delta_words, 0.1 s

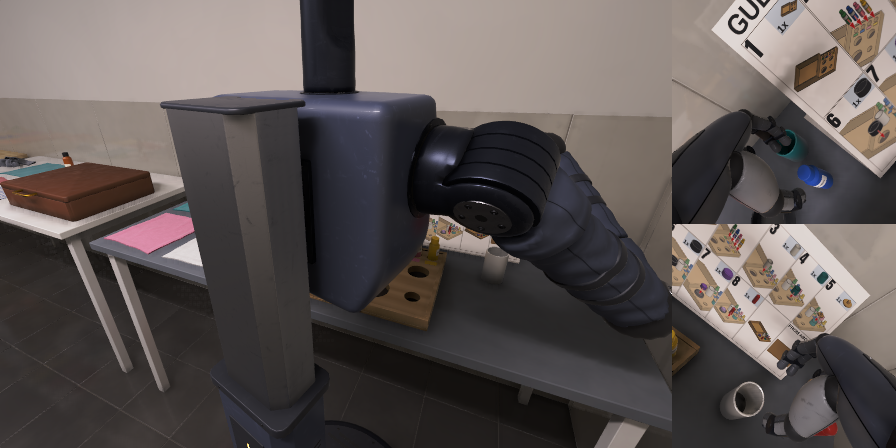R 427 346 735, 0 100 0, 33 0 94, 54, tips 15 12 124, 24 82 126, 7 81 126, -10 41 66, -22 39 60. L 124 401 1068, 0 100 0, -67 0 -74, 54, tips 15 -12 124, 24 -81 126, 6 -81 125, -10 -40 66, -21 -39 60. Base. Camera 534, -1 43 90, 100 2 0

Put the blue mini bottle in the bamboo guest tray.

R right 0 open 1t500500500i500500500m500500500r500500500l500500500 L down 6 open 1t500500500i500500500m500500500r500500500l500500499
